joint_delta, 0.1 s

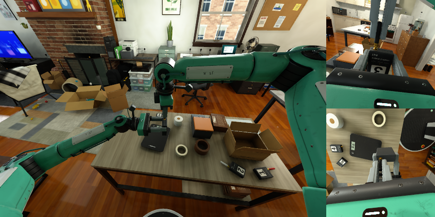R joints 110 20 -99 103 -72 84 164, 515 -8 361, 1 0 -100, -99 -12 -1, 9. L joints 48 44 -63 113 -40 31 -77, 500 -4 305, -1 -100 0, -100 1 0, 54. Torso joints 660. Base. Head 0 40. Camera 141 1 710, 76 0 -65, 0 -100 0

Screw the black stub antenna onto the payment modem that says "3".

R505498494499504499558498 L501501500501499501499490 B500500500 E501500
